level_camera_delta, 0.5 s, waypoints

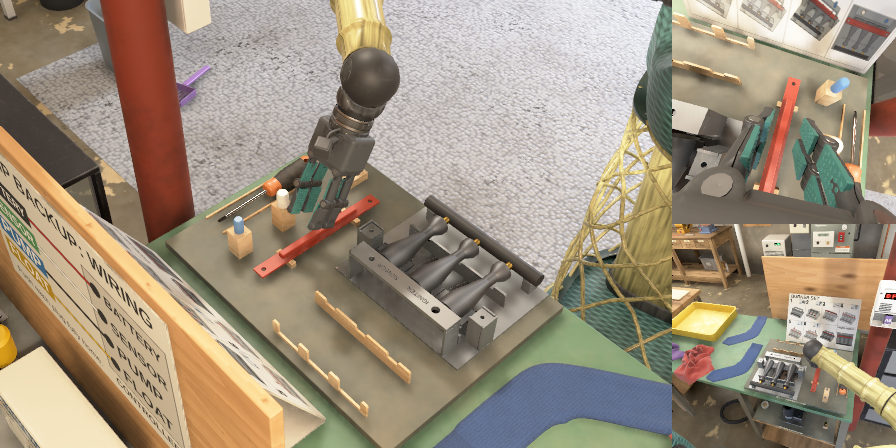R -24 1012 1010, -36 87 -32, -67 0 75, 36. Camera 1108, 1 72 70, 100 -1 0

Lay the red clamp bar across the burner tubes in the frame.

R501537502500499500484
